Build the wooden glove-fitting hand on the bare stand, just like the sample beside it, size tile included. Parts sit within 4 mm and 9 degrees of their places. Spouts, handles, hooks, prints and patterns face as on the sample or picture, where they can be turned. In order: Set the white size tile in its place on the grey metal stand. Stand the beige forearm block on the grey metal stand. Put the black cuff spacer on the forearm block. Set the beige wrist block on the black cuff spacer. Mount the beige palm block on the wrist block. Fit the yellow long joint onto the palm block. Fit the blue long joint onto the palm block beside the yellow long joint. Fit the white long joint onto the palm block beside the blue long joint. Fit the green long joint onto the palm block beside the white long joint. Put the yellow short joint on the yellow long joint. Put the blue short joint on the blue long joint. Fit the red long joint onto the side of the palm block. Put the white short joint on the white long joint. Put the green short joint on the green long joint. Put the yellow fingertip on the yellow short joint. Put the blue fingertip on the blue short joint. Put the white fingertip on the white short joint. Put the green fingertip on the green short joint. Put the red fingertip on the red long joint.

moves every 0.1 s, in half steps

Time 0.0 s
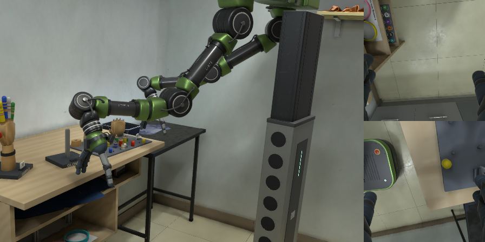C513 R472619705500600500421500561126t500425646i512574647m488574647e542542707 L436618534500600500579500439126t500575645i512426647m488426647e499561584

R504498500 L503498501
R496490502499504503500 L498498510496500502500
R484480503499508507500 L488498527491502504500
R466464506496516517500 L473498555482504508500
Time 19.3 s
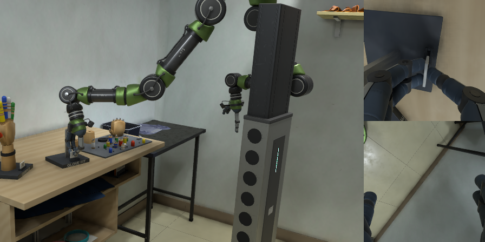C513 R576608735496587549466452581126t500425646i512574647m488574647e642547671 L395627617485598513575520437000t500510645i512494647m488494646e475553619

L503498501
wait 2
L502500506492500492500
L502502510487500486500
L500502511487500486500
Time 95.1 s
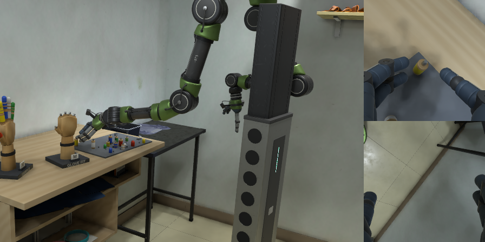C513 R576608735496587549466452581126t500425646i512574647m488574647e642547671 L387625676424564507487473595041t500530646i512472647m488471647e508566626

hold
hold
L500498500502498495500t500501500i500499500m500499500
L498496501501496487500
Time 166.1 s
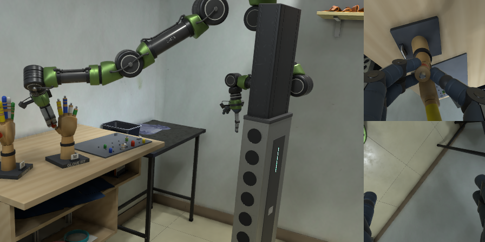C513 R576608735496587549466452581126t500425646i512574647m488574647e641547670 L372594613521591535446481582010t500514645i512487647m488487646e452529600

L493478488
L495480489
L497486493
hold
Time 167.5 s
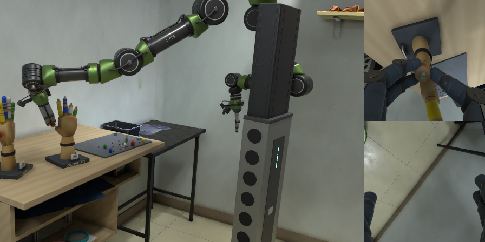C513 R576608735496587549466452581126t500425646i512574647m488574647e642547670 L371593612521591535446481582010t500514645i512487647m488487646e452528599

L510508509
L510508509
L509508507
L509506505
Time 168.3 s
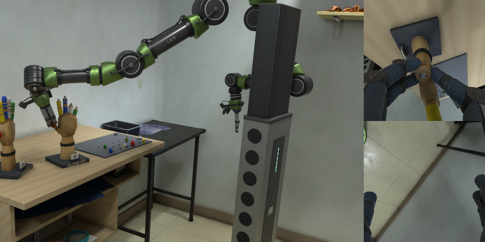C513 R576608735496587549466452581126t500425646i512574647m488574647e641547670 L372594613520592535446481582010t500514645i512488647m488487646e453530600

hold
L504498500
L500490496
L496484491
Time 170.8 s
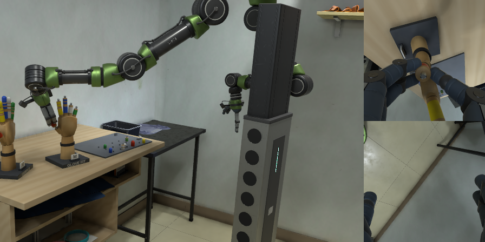C513 R576608735496587549466452581126t500425646i512574647m488574647e642547670 L373593612518591537445478581010t500514645i512488647m488487646e455532599

L508508509
L508508508
hold
hold
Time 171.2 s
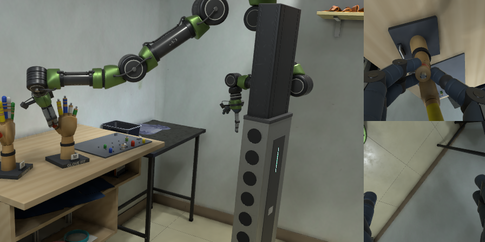C513 R576608735496587549466452581126t500425646i512574647m488574647e642547670 L373595613518591537445478580010t500514645i512488647m488487646e456533600

hold
L505500502
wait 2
L504502505
L505506507
L508512509
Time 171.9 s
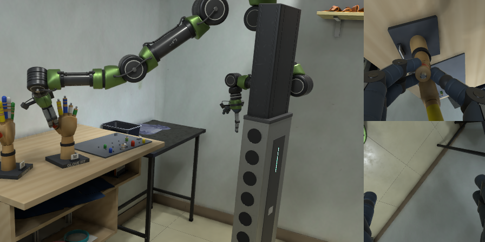C513 R576608735496587549466452581126t500425646i512574647m488574647e642547670 L373595613518591537445478580010t500514645i512488647m488487646e456534600

L508518509
L508516508
hold
hold
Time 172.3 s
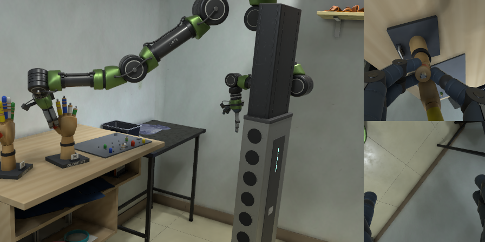C513 R576608735496587549466452581126t500425646i512574647m488574647e642547671 L374596614517591537445478580010t500514645i512488646m488487646e456534600

hold
hold
L507506506t500490496i500509497m500506498
L506504504t500497499i500503499m500502499
L505502502t500501500i500499500m500499500
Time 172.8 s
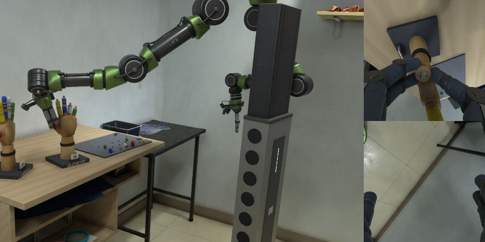C513 R576608735496587549466452581126t500425646i512574647m488574647e642547670 L374596614517591537445478580010t500514645i512487647m488487646e456534600

L503498501t500502500i500498500m500498500
L497486493t500503500i500497500m500497500
L489470483t500504500i500496500m500496500
L479444465t500512500i500487500m500486501
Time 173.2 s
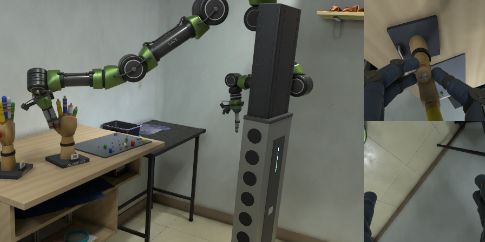C513 R576608735496587549466452581126t500425646i512574647m488574647e642547670 L373595614518591537445478581017t500518645i512484647m488484645e455533600

L473422453498498501500t500512500i500487500
L483402444494498502500m500491501
L503398445493496503500
L545412457491496504500t500501500
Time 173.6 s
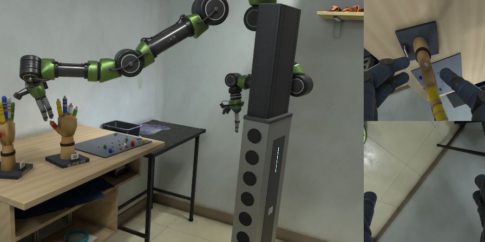C513 R576608735496587549466452581126t500425646i512574647m488574647e642547670 L370585607517592536444479580040t500529645i512472647m488472647e453528596

L585436475488494503500
L620468501486494504500
L640494523486494504500
L644516548486494504500
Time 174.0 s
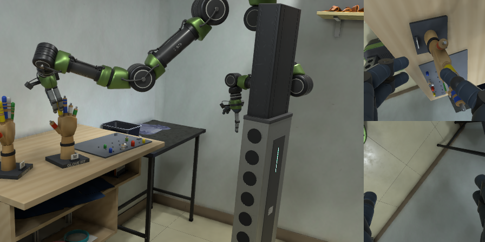C513 R576608735496587549466452581126t500425646i512574647m488574647e642547670 L381576603514594531442482580041t500530645i512471647m488472647e467544599

L639530567486494504500
L629540584486492504500
L617548598486492504500
L606552607486492504500
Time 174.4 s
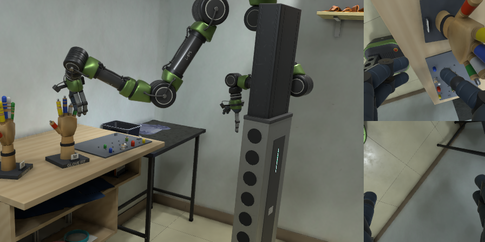C513 R576608735496587549466452581126t500425646i512574647m488574647e642547671 L403581614510597523439488578041t500530645i512471647m488472647e487559608

L597554616487494505500
L586556620487494505500
L578558623485494506500
L573560626485494506500
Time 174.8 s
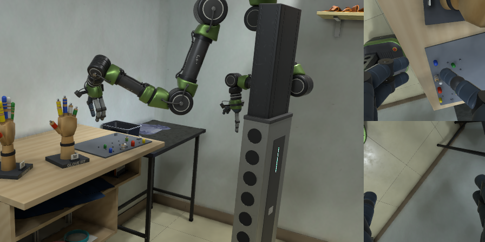C513 R576608735496587549466452581126t500425646i512574647m488574647e642547671 L416590632506599516437492577041t500530645i512471647m488472647e505566616

L569564627485492506500
L565566629487492505500
L564568627487492505500
L561572624487494505500
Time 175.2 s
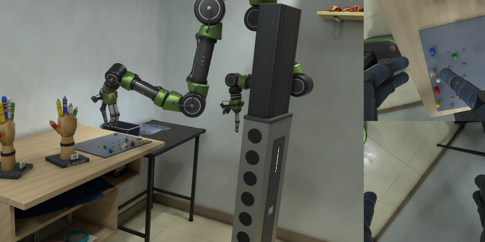C513 R576608735496587549466452581126t500425646i512574647m488574647e642547671 L425599649504600509434496575041t500530645i512471647m488472647e518568620

L560578620487494505500
L554586612489494505500
L549590601491496504500
L537584573
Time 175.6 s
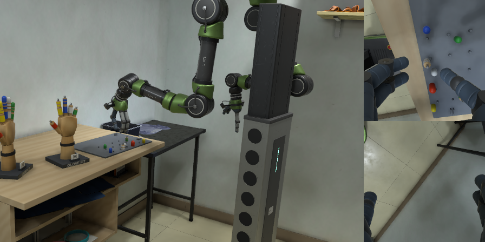C513 R576608735496587549466452581126t500425646i512574647m488574647e642547671 L435613669501600501431500573041t500530645i512471647m488472647e524568619

L524572546
L512548523
L506526508
hold
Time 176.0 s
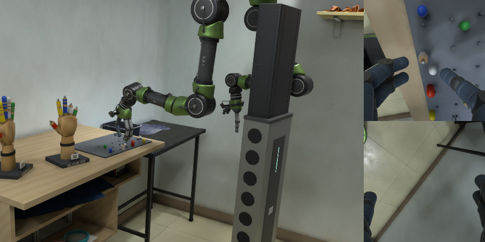C513 R576608735496587549466452581126t500425646i512574647m488574647e642547671 L438622675500600500431500573041t500530645i512471647m488472647e525568619

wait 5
L499500498
hold
hold
hold
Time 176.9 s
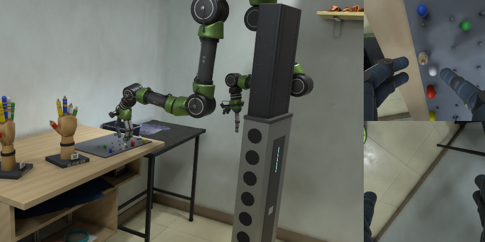C513 R576608735496587549466452581126t500425646i512574647m488574647e642547671 L438622674500600500431500573041t500530645i512471647m488472647e525568619

L500510500t500496500i500505500m500505500
L500522500t500495500
L500538500i500505500m500505500
L500544500t500495500i500505500m500505500
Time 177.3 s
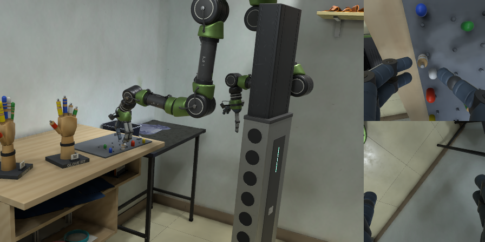C513 R576608735496587549466452581126t500425646i512574647m488574647e642547671 L438626675500600500431500573032t500525645i512476647m488477647e525568619

L500544500t500495500i500505500m500505500
L500540500i500505500m500505500
L500530500t500495500i500505500m500505500
L502520499t500496500i500505500m500505500
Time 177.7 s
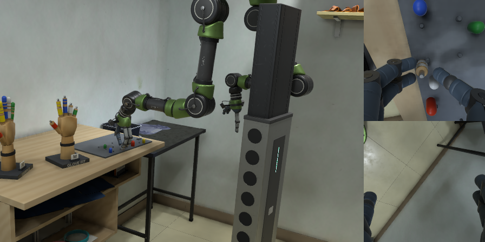C513 R576608735496587549466452581126t500425646i512574647m488574647e642547671 L437632675500600500431500573022t500520645i512481647m488482647e524568620

L502510499501498502500t500496500i500505500m500505500
Lt500495500i500505500m500505500
Li500506500m500505500
Lt500496500i500506500m500506500
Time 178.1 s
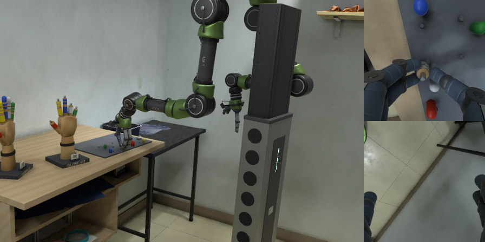C513 R576608735496587549466452581126t500425646i512574647m488574647e642547671 L438633675500600500431500572010t500515645i512487647m488488647e524568619

Lt500498500i500506500m500506500
L500496500t500498499i500503499m500502499
L500484500t500493497i500506497m500505497
L497464497t500487494i500509495m500508495
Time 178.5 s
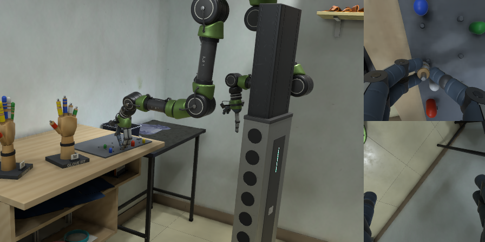C513 R576608735496587549466452581126t500425646i512574647m488574647e642547671 L438632675500600500431500572008t500514645i512490647m488490647e525568619

L489432489498498501500t500486494i500510495m500509496
L478404479498496501500
L462384466496490502500t500488495
L447374453496486502500m500509496
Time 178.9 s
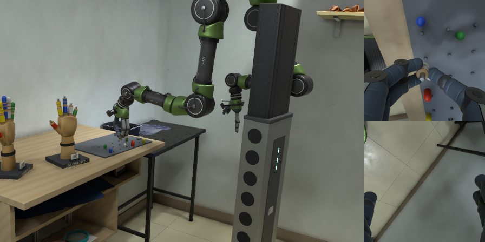C513 R576608735496587549466452581126t500425646i512574647m488574647e642547671 L434618672499600499429500570005t500512644i512490646m488490646e524568620

L436374442494482502500
L427376435494480502500
L423378431493480503500
L420380429493478503500
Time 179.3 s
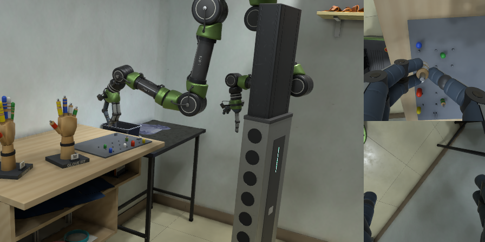C513 R576608735496587549466452581126t500425646i512574647m488574647e642547671 L424602663498600497423500564005t500512644i512490646m488491646e516568622

L417384427493480503500
L416386425493480503500
L413388424494480502500
L413390422494480502500
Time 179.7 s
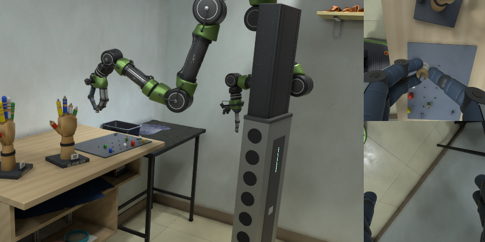C513 R576608735496587549466452581126t500425646i512574647m488574647e642547671 L409582651497600493416501554005t500512644i512490646m488491646e503565625

L410392421494478502500
L409398419493480503500
L412414420493482503500
L418434424495486504500
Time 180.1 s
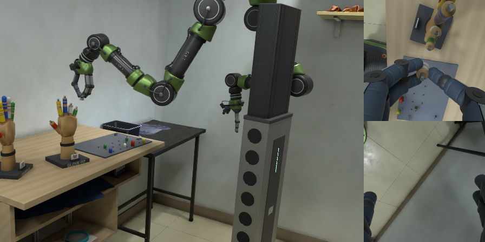C513 R576608735496587549466452581126t500425646i512574647m488574647e642547671 L397569640497599490411501546005t500512644i512490646m488491646e486559625

L438470440
L458498457
L479512476
hold
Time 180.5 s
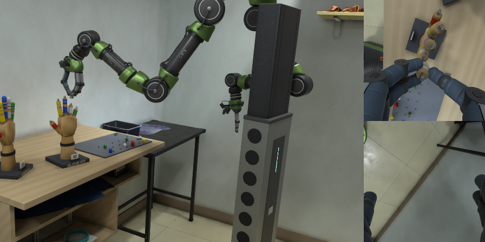C513 R576608735496587549466452581126t500425646i512574647m488574647e642547671 L388566632496599489409501542005t500512644i512490646m488491646e479555623

hold
L503500501
hold
hold
hold
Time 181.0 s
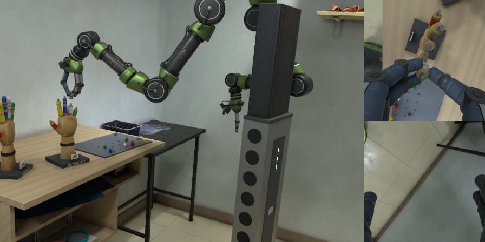C513 R576608735496587549466452581126t500425646i512574647m488574647e642547671 L388567632496599489409501542005t500512644i512490646m488491646e480556623

hold
L506496500
hold
Li500511495
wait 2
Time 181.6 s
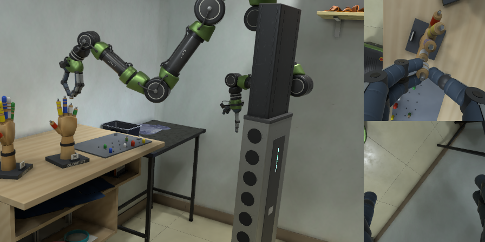C513 R576608735496587549466452581126t500425646i512574647m488574647e642547671 L388567632496599489409501542005t500512644i512490646m488491646e480556623

L504508498496498502500
L506516498493498503500
L506522498493500503500
L504520498
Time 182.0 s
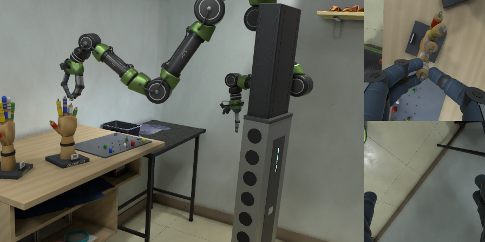C513 R576608735496587549466452581126t500425646i512574647m488574647e642547671 L388569632495599486409501542005t500512644i512490646m488491646e481556623

L504518498
L502514499
L502512499
L501510497
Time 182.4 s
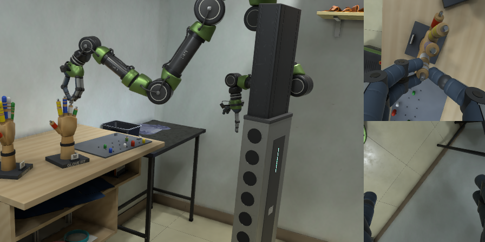C513 R576608735496587549466452581126t500425646i512574647m488574647e642547671 L388572631494599486409501542005t500512644i512490646m488491646e482557623

L501508497
hold
hold
hold
L502504499
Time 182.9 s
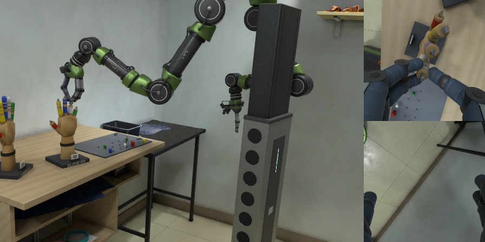C513 R576608735496587549466452581126t500425646i512574647m488574647e642547671 L388572631494599486409501542005t500512644i512490646m488491646e483557623

L502508499502500499500
L501516497
L500522496
L500522496
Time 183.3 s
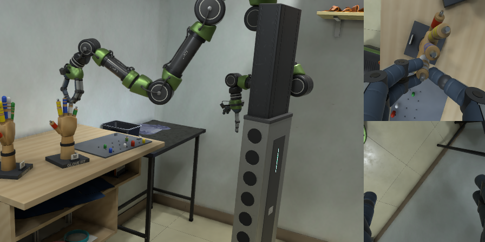C513 R576608735496587549466452581126t500425646i512574647m488574647e642547671 L388574631494599486409501542005t500512644i512490646m488491646e483558623

hold
hold
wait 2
L502510499t500495498i500505498m500504499
L502506499t500501500i500501500m500501500
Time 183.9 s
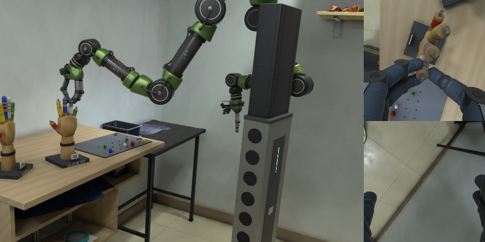C513 R576608735496587549466452581126t500425646i512574647m488574647e642547671 L388574631494599486409500542005t500512644i512490646m488490646e483558623

L502504499t500502500i500499500m500499500
L503498501t500502500i500497500m500497500
L504482500t500503500i500496500m500496500
L507466506t500508500i500490500m500489500
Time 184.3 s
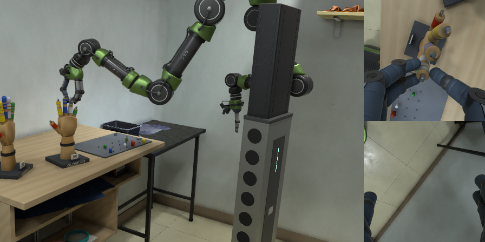C513 R576608735496587549466452581126t500425646i512574647m488574647e642547671 L388574631495599486409501542013t500516644i512486646m488487646e483558623

L517454521500502500500t500514501i500484500m500483501
L531456541500506500500t500511501i500487501m500487501
L547474571502516499500
L561500594503526497500
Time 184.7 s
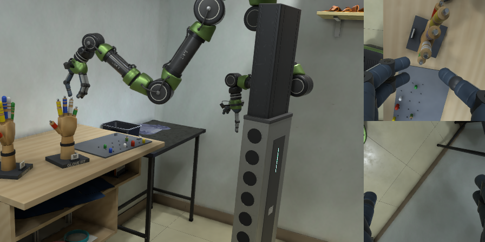C513 R576608735496587549466452581126t500425646i512574647m488574647e642547671 L392568638494599487411501546038t500528645i512473647m488473647e483557625

L571528611503536497500i500499500
L575546616504542494500
L575558616504544494500
L573562617504546494500
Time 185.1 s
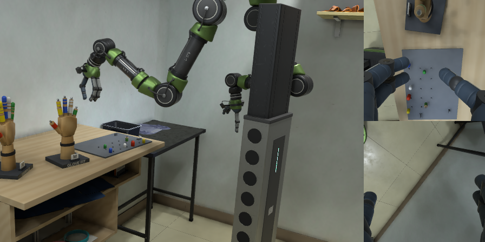C513 R576608735496587549466452581126t500425646i512574647m488574647e642547671 L403575655495599489423503564039t500528645i512472647m488473647e491561628

L572568615505546496500
L572572613507548495500
L571574611507548495500
L571576611506546493500
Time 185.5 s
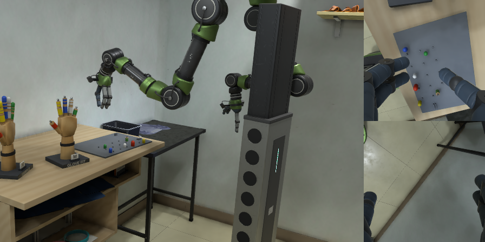C513 R576608735496587549466452581126t500425646i512574647m488574647e642547671 L413586673495600493441503581039t500528645i512472647m488473647e498563630

L570576609506546493500
L570580609504546494500
L569580608507546495500
L567584608507546495500
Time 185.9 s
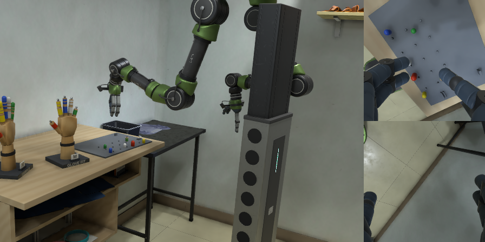C513 R576608735496587549466452581126t500425646i512574647m488574647e642547671 L422596688497600495460503592039t500528645i512472647m488473647e503564632

L566586605507546495500
L564590601505546496500
L561594594505542496500
L555596583505534496500
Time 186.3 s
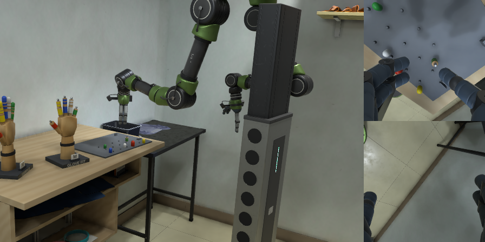C513 R576608735496587549466452581126t500425646i512574647m488574647e642547671 L432610704498600498483501599039t500528645i512472647m488473647e504564635

L541586561503522497500
L525570539504512498500
L514546518502506499500
hold
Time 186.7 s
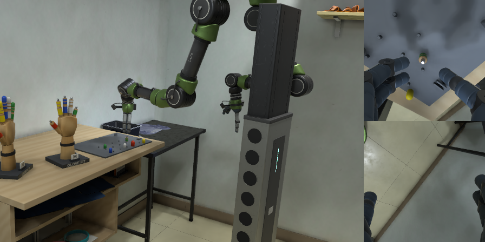C513 R576608735496587549466452581126t500425646i512574647m488574647e642547671 L437623712500600500493500600039t500528645i512472647m488473647e504563638

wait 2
L501500497
hold
L501502497t500496500i500505500m500504500
L501510497m500505500
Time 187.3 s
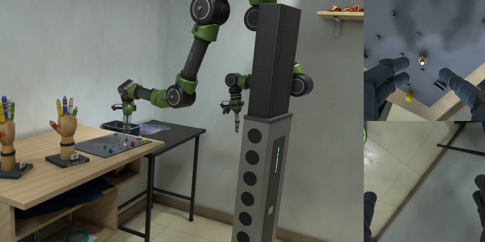C513 R576608735496587549466452581126t500425646i512574647m488574647e642547671 L437624712500600500494500600038t500528645i512473647m488473647e504563638

L501522497t500496500i500505500m500505500
L502536499t500496500i500505500m500505500
L500542500t500496500i500505500m500505500
L500544500t500496500i500506500m500505500
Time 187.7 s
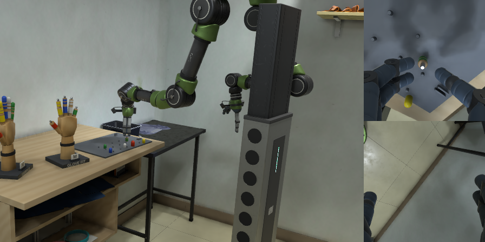C513 R576608735496587549466452581126t500425646i512574647m488574647e642547671 L437627712500600500494500600027t500523645i512478647m488479647e503563638

L502538499t500496500i500506500m500505500
L502528499t500496500i500506500m500505500
L502520499t500496500i500506500m500505500
Lt500496500i500506500m500505500
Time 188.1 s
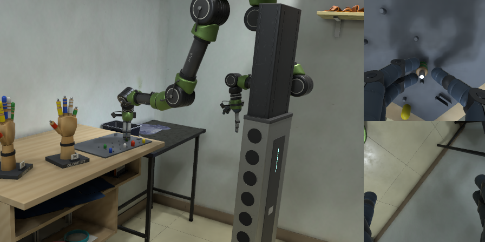C513 R576608735496587549466452581126t500425646i512574647m488574647e642547671 L437634712500600500494500600015t500517645i512486647m488485647e503563639

Lt500496500i500506500m500505500
Lt500496501i500506500m500505500
Lt500498501i500506500m500505500
Lt500498499i500502499m500502499
